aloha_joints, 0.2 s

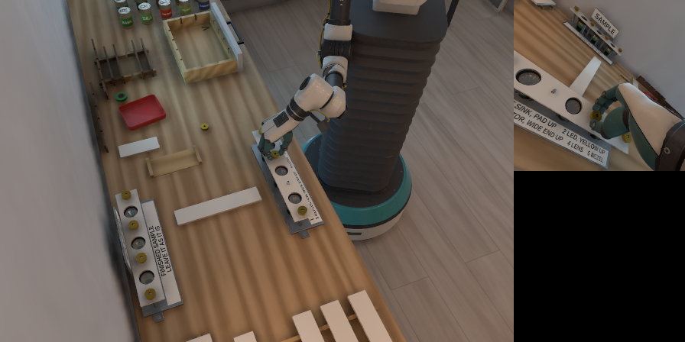R joints 22 -2 87 -36 -86 55, 519 -308 93, 3 -4 -100, 51 -86 5, 17, tips 16 30 124, 25 62 125, 7 62 126, -10 43 56, -22 42 51. Torso joints 407. Base. Camera 1378 -220 1158, -59 -10 -80, -16 99 0
[0.383, -0.043, 1.525, -0.625, -1.509, 0.960, 0.17, 0.016, 0.030, 0.124, 0.025, 0.062, 0.125, 0.007, 0.062, 0.126, -0.010, 0.043, 0.056, -0.022, 0.042, 0.051, 0.407, 0.000, 0.000, 0.000]

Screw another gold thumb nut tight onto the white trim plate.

[0.384, -0.038, 1.522, -0.620, -1.509, 0.960, 0.02, 0.019, 0.056, 0.115, 0.022, 0.049, 0.120, 0.006, 0.049, 0.120, -0.010, 0.043, 0.055, -0.022, 0.042, 0.051, 0.407, 0.000, 0.000, 0.000]
